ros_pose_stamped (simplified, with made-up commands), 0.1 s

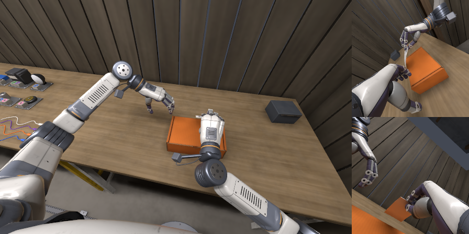R 508 -38 182, 87 2 -50, 50 1 87, 0, tips 15 40 124, 22 51 126, 4 52 124, -12 47 121, -28 49 109. L 547 155 148, 1 -17 -98, -3 98 -17, 78, tips 15 0 125, 21 -93 125, 4 -93 126, -13 -94 122, -27 -94 107. Base. Camera 128 14 590, 66 11 -74, 17 -99 0
right_pose: {position: {x: 0.5075, y: -0.0380, z: 0.1821}, orientation: {x: 0.605, y: 0.620, z: 0.357, w: 0.350}}
right_gripper: {position: 0.0000}
right_thumb: {thumb_x: 0.0154, thumb_y: 0.0403, thumb_z: 0.1237}
right_index: {index_x: 0.0218, index_y: 0.0512, index_z: 0.1259}
right_middle: {middle_x: 0.0038, middle_y: 0.0518, middle_z: 0.1238}
right_ring: {ring_x: -0.0125, ring_y: 0.0467, ring_z: 0.1209}
right_little: {little_x: -0.0279, little_y: 0.0488, little_z: 0.1093}
left_pose: {position: {x: 0.5466, y: 0.1545, z: 0.1478}, orientation: {x: -0.015, y: 0.996, z: -0.088, w: 0.003}}
left_gripper: {position: 0.0785}
left_thumb: {thumb_x: 0.0149, thumb_y: 0.0001, thumb_z: 0.1246}
left_index: {index_x: 0.0211, index_y: -0.0933, index_z: 0.1253}
left_middle: {middle_x: 0.0041, middle_y: -0.0935, middle_z: 0.1257}
left_ring: {ring_x: -0.0129, ring_y: -0.0939, ring_z: 0.1217}
left_little: {little_x: -0.0272, little_y: -0.0938, little_z: 0.1075}
base: {forward: 0.0000, left: 0.0000, turn_left: 0.000}

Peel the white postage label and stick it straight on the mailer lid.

right_pose: {position: {x: 0.4995, y: -0.0180, z: 0.1694}, orientation: {x: 0.605, y: 0.620, z: 0.357, w: 0.350}}
right_thumb: {thumb_x: 0.0171, thumb_y: 0.0484, thumb_z: 0.1209}
right_index: {index_x: 0.0209, index_y: 0.0447, index_z: 0.1235}
right_middle: {middle_x: 0.0042, middle_y: 0.0475, middle_z: 0.1214}
right_ring: {ring_x: -0.0127, ring_y: 0.0468, ring_z: 0.1215}
right_little: {little_x: -0.0279, little_y: 0.0487, little_z: 0.1093}
left_pose: {position: {x: 0.5464, y: 0.1543, z: 0.1482}, orientation: {x: -0.015, y: 0.996, z: -0.088, w: 0.003}}
left_thumb: {thumb_x: 0.0150, thumb_y: 0.0002, thumb_z: 0.1246}
left_index: {index_x: 0.0211, index_y: -0.0936, index_z: 0.1255}
left_middle: {middle_x: 0.0041, middle_y: -0.0928, middle_z: 0.1256}
left_ring: {ring_x: -0.0128, ring_y: -0.0941, ring_z: 0.1217}
left_little: {little_x: -0.0276, little_y: -0.0951, little_z: 0.1072}
base: {forward: 0.0000, left: -0.0001, turn_left: 0.000}
